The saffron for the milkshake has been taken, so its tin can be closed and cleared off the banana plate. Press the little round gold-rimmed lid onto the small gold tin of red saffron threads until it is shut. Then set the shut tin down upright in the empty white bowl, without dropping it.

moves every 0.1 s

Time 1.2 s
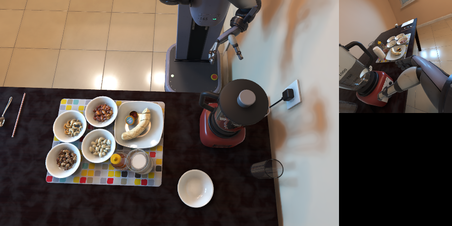C573 R549675351509532406404527500081t513490603i518589604m503590605r489590602e512611388

hold
Rm500499500
Ri498500500m500484499r500491501
Ri496500500m500463488r500464495
Ri496500500m501453468r502446473
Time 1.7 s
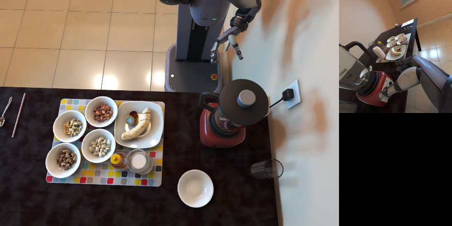C573 R549675351509532406404527500073t513490603i515589604m503563600r489566601e512611388

Ri497500500m502464463r502456456
Rm502483473r502479460
Rm501496488
Rm500498494
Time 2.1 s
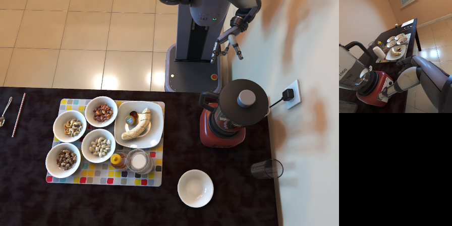C573 R549675352509532406404527500061t513490603i513589604m505537566r491533557e512611388

Rt500501500m500500496r500501497
R494500498502501500500t500509501i500492501m500500497
R484500495506501500500t500513501i500489501
R468501490511502500500t500515501i500487501
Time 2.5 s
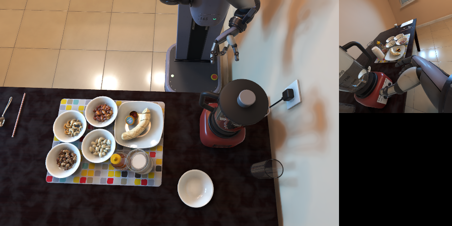C573 R546675351508535407404527502046t513499604i513579605m505537563r491534555e510611388

R454503486515503500500t500513500i500487500
R444505482517505500500t500506500i500493500
R440507480517505501500t501519498i501481498m500500498r500500498
R439509479517505501500t500503500i500497500m500500499r500499500
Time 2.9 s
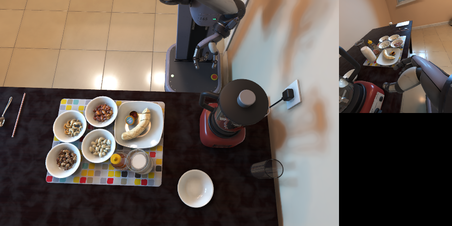C573 R528677345504552415404526512023t513515604i513563605m505537562r491534554e490612386

R439511479517505501500t501517498i501484498m500500498r500500499
R439513479516505502500t499494501i499506501m500500501r500500501
R439514478515505502500
R440516477514505502500
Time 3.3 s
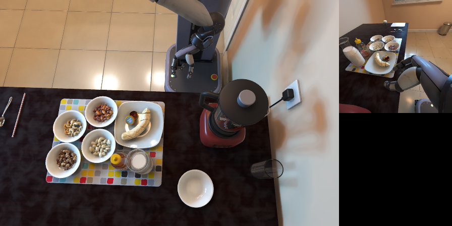C573 R507682338498567426405521521026t512513605i513566606m505537562r491534555e471618388

R441517477514505502500t500496500
R441519477514505503500
R442521477514506503500e471524503
R443523476515506504500
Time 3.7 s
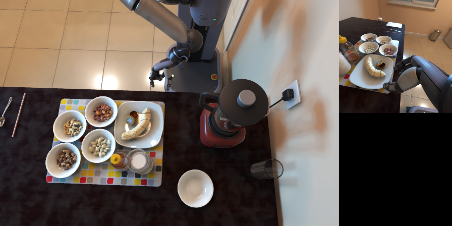C573 R487689330493578438406515530029t512511605i513568606m505537562r491534555e458626390

R445526476515507504500
R449530476515508505500
R455533477515509505500
R466533481513507505500
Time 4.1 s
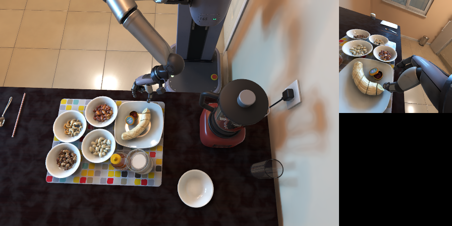C573 R470699323484587454408504540029t512511605i513568606m505537562r491534555e455632387

R478530486
R488521493
R495511497
hold
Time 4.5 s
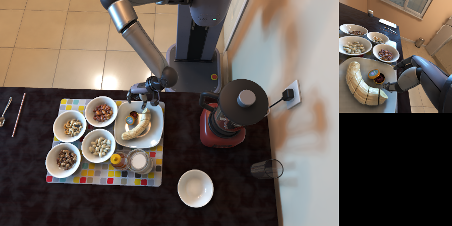C573 R465706320481589459409500542029t512511605i513568606m505537562r491534555e457636382

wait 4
R502499501
R502498501
hold
hold
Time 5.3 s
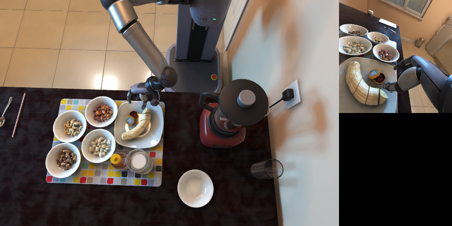C573 R466706320481589459409500542029t512511605i513568606m505537562r491534555e457636382

hold
R501500499501500499500
R497503494503500498500
R492507488507500495500
R486512480511500492500
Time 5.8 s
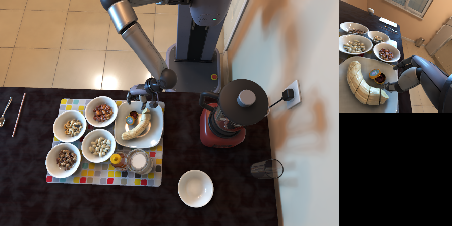C573 R465707319483591462409501542029t512511605i513568606m505537562r491534555e457637381

R482516475514499490500
R481520474516499489500
R483522477515499489500
R488522482511499492500
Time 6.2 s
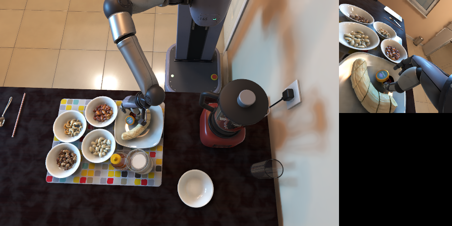C573 R459714311494597478409504542029t512511605i513568606m505537562r491534555e459643376

R493521488
R497517493
R499514497
R499509499500500500500
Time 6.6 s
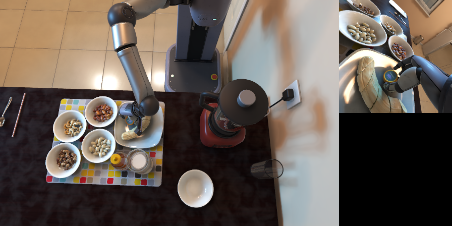C573 R457720308498599484409505542029t512511605i513568606m505537562r491534555e461647372

R500504500
hold
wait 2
R500499501
R500500501t500505500i500496500
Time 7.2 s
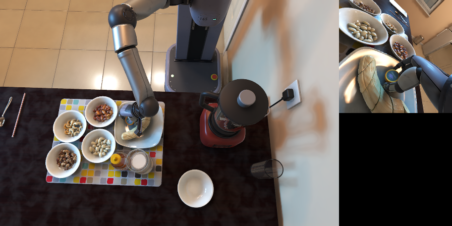C573 R457722307498599484409505542029t512511605i513568606m505537562r491534555e461648372

Rt500506500i500495500
Ri500495500
Rt500502500i500494500
Rt500505499i500494499
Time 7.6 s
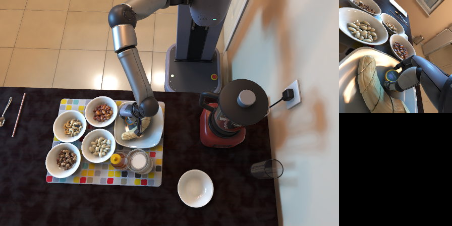C573 R457722307498599484409505542023t513515605i513564606m505537562r491534555e461648372

Rt501511498i501489498m500500497r500500498
R501498501t501517496i502485496
R501494502499498500500r500500498
R502489503499496500500t501518496i502484496m500500497r500500498
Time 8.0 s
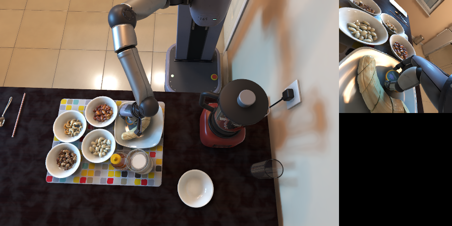C573 R457722308498599484409505542021t513516604i513562605m505537560r491534554e461648372

R502487503497491501500r500500498
R503488503496486501500i502483496m500500497r500500498
R504491504495481501500m500500497r500500498
R504493505495479501500t501518496r500500498
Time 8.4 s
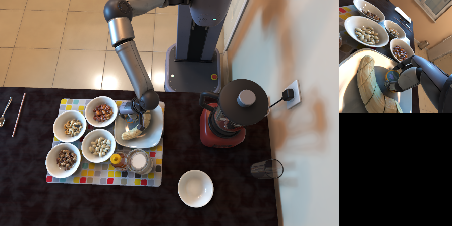C573 R457718308500598480405506531020t513516604i513562605m505537557r491534551e457645376

R504494505494478501500m500500498r500500498
R504495505494478501500m500500498r500501498
R504496506494478501500
R505498506494478501500
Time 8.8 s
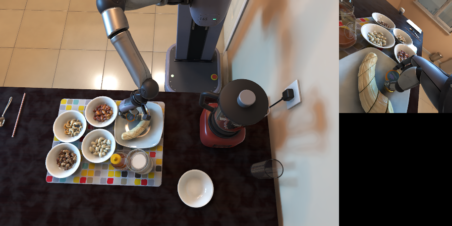C573 R459717310505596474400506503020t512516604i513562605m505537554r491535549e451643383

R505499505494478501500t502518496m500501499r500501498
R505499505494479502500
R504500504494479502500
R503501504494478501500e481511524
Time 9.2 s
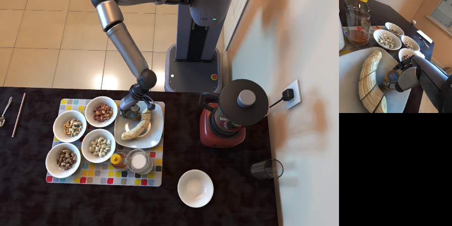C573 R460716311510595470402504481021t512516604i513562605m505538553r491536547e446643390

R503501504494479501500e481514524
R503501503494480501500
R502502502495484501500
R502502501497488501500
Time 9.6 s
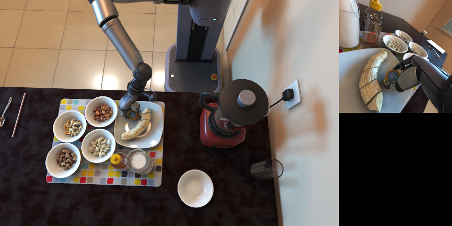C573 R461717312517593466410500456021t512517604i513562605m505538553r491536547e440648398

R501501501498493500500
hold
hold
hold
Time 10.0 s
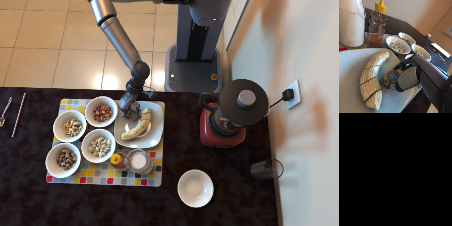C573 R461717312519592466413500451021t512517604i513562605m505538553r491536547e439649400

R501503500500500498500
R501505499500500497500
R501507499500501497500
R501506500500501498500
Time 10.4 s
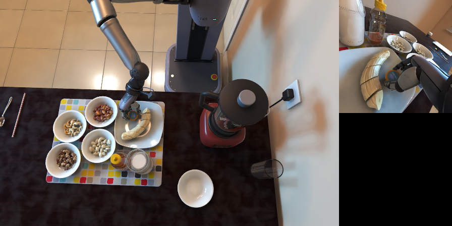C573 R461719312521591466413502451021t512517604i513562605m505538553r491536547e438650400

R500503501
R500501503
R499500504
R499500504499500499500
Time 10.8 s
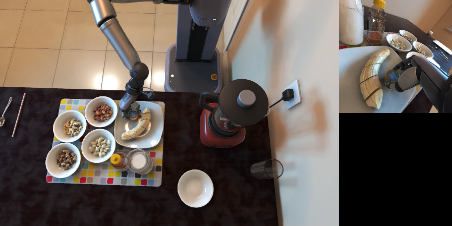C573 R461720312522591466413503451021t513516604i513562605m505538553r491536547e438650400

R499500504496500497500
R499501504492499496500
R499502504489499494500
R499503503487500493500
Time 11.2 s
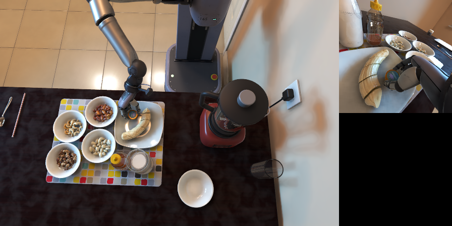C573 R460720313527587458413503451021t514516604i513562605m505538553r491536547e435654404

R499504503488500493500
R499504502489500494500t501514497i501487497
R500503502493500496500t500505499i500495499
Rt499499500i500501500
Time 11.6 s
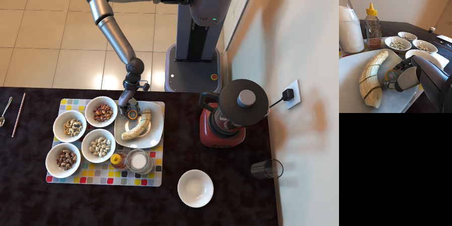C573 R460721313532580449413503450021t515516604i513562605m505538553r491536547e433660410

Rt498498500i500502500
Rt499497500i501503500
Rt499497500i500503500
Ri500502500
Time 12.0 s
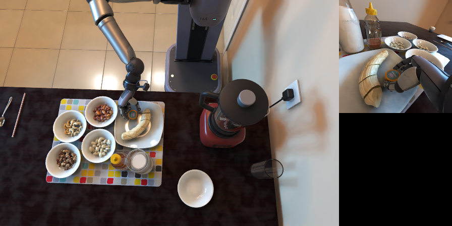C573 R460721314532579448413503450026t514513604i513566605m505538553r491536547e432661410

Rm500499503r500499503
Rt499499500m500499506r500499504
R501496499m500498506r500499504
R501493499m500500505r500499505
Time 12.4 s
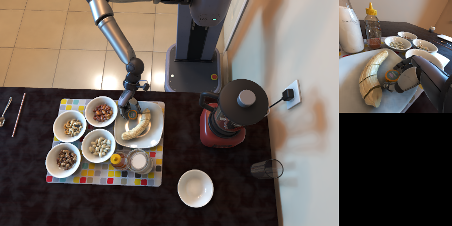C573 R460721314532579448413503450027t513512605i513567605m505536559r491535551e432661410

R501490499m500500504r500499504
R501490500r500499504
R501491500m500500502
R501494500
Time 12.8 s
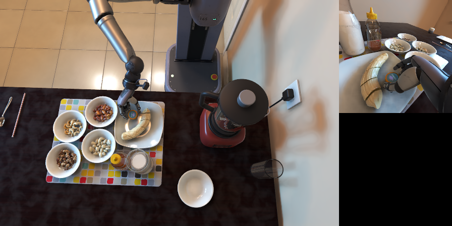C573 R460718313532579448413503450027t513511605i513567605m505536562r491533555e432661411

R501496500
hold
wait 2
R500502500
R500504500
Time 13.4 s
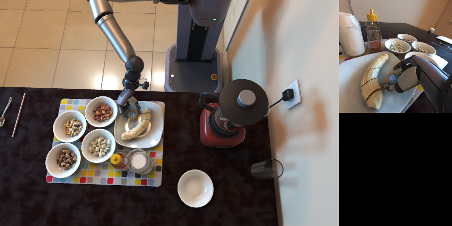C573 R460717313532579448413503450027t513511605i513567605m505536562r491533555e432661411

R500507500
R501507500
R501507500
R501505500t500501500i500499500
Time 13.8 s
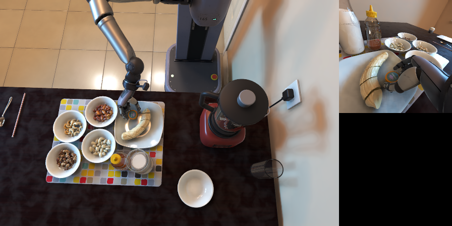C573 R460720313532579448413503451027t513511605i513567605m505536562r491533555e432661410

R501503501t500506500i500495500
R502501502t500501500i499500500
R503500503i499500500
R503500503t499499500
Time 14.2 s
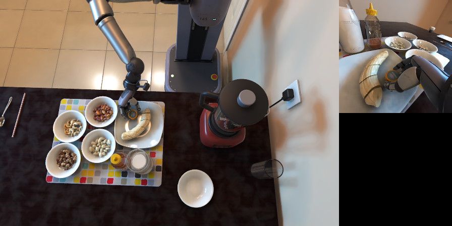C573 R460721314532579448413503450025t513513605i512565605m505536562r491533555e432661410

hold
Rt499498500i500502500
R501499500t500498500
R500497499
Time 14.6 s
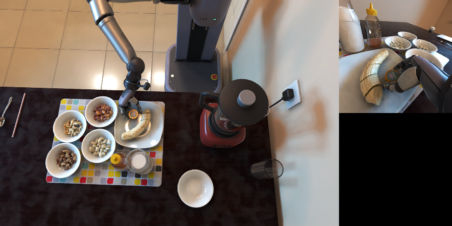C573 R461721314532579448413503451027t512512605i512567605m505536562r491533555e432661411

R500495499
R500492499
R501490500
R501490500
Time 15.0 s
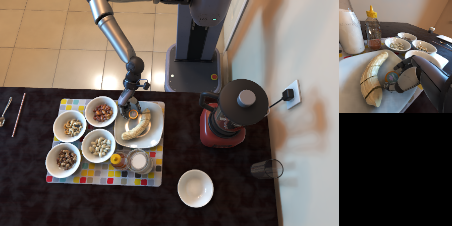C573 R461719314532579448413503450028t513511605i512567605m505536562r491533555e432661411

R501493500
hold
R501498500
hold
hold
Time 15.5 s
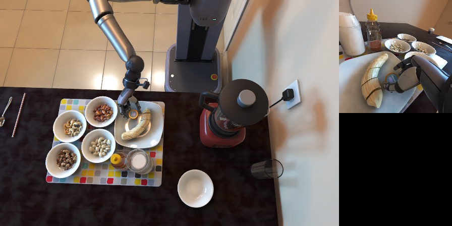C573 R461717314532579448413503451028t513511605i512567605m505536562r491533555e432661412

hold
Rt500509500i500492500
R501500501t500513500i500488500
Rt500506500i500493500
Rt501511498i502490498m500500499r500500499
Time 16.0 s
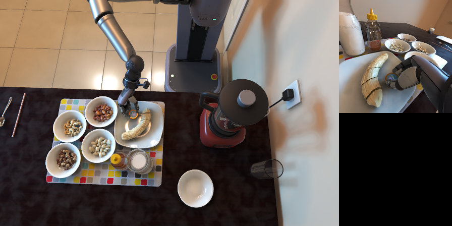C573 R461717314532579448413503450014t513521605i512558605m505536562r491533555e432661412

Rt500502500i500497500m500500501r500501500
Rt501510498i502490498m500500499r500500499
Rt502521492i503479492m500500498r500500498
Rt500503499i500497499m500501500r500500501
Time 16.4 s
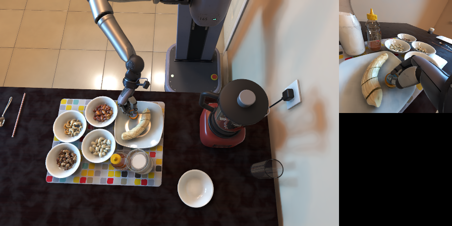C573 R461717314532579448413503450000t514534601i515543601m505536561r491534554e432661412

Rt499493502i498508503m500500501r500500501
R501500500i498511504
hold
hold
R501501501
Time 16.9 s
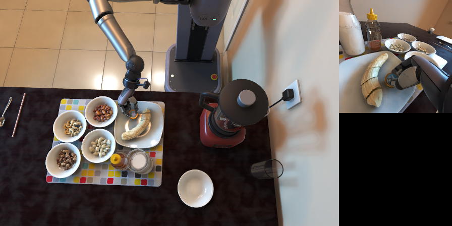C573 R461717314532579448413503450008t513525604i513554605m505536562r491534555e432661412

hold
R501501501
hold
R501501500
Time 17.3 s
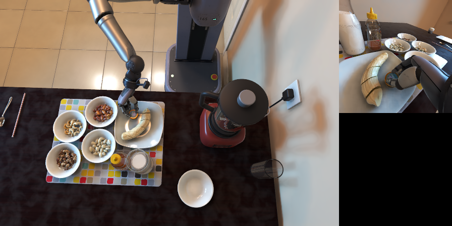C573 R461718314532579448413503450008t513524604i513554605m505536562r491534555e432661412

R501503500
R500504500
R500504500
R500505501
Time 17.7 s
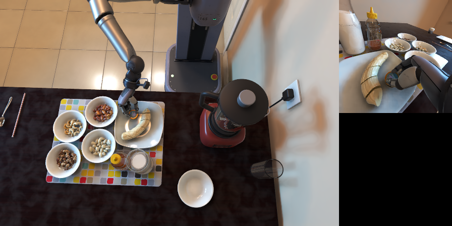C573 R461719314532579448413503450008t513524604i513554605m505536562r491534555e432661412

Ri500501500
R500506501
Rt499500500
R501504500i499502500
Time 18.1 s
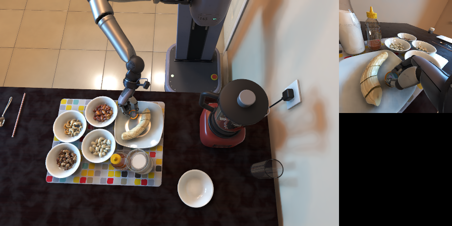C573 R461719314532579447413502450008t514524604i513554605m505536562r491534555e432662412

R501501500t498500500
R501498500
R501496500
R501495500500499500500t498489500i499512500
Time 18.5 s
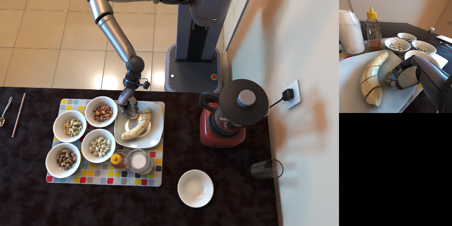C573 R461719314532579448413503450009t513524604i513555605m505536562r491534555e432661412

R501495500499498500500t499484500i499517500
R501496499498496500500t500487500i500512500
R500497499498496501500t501494500i501504500
R500498499499496501500
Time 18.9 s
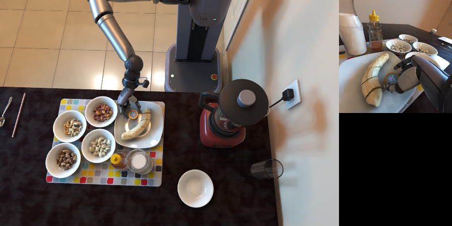C573 R461717314534578448415502447030t512510605i513569605m505536562r491534555e432663413

R500499500499495501500i500499500
R501500500499495500500
R500500500498495500500
R500501500498495500500
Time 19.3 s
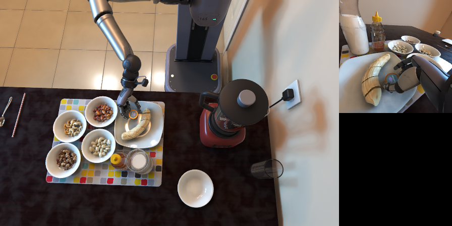C573 R461717314537578449418501442029t513510605i512568605m505536562r491534555e431665415

R500501500499495501500
R500502500499496501500
R501503500
R501504501
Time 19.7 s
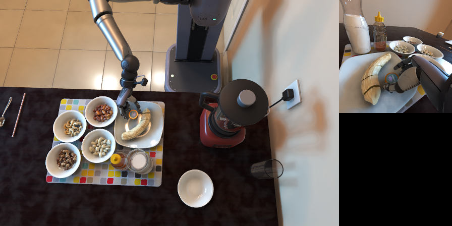C573 R460718314538577449421500439029t513510605i512568605m505536562r491534555e431666417

R501505501
R500506501
R500506500
R500505500
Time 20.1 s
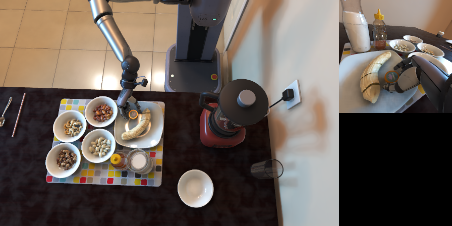C573 R460720314538577449421499439029t513510605i512568605m505536562r491534555e431666416

hold
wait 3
R501500500
Rt500504500i500496500
R501500499t500505500i500495500
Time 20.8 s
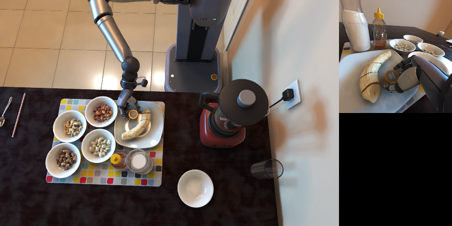C573 R460721314538577449421499439028t513511605i512567605m505536562r491534555e431666416

Ri500495500
Rt500504500i500495500
Rt500502500i500497500
Rt500509499i501491499m500500499r500500499
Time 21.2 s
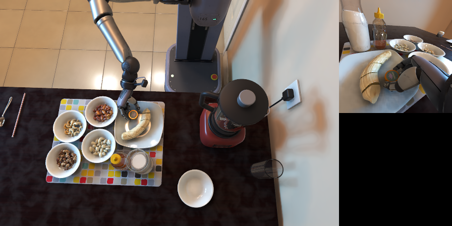C573 R460721314538577449421499439023t513514605i512563605m505536562r491534555e431666415

Rt501515497i502485497m500500497r500500497
Rt501518496i502483496
Rt501519496i502482496m500500497
R501496501m500500497r500500498
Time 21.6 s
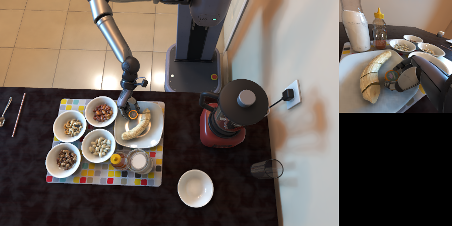C573 R460721314538577449421499439021t513516604i513562605m505536559r491534552e431666415

R501493501r500500498
R501488500t501515497i502485497m500500497r500500498
R501484500t501510498i501490498r500500498
R501483500t501508499i501492499m500500497r500501498
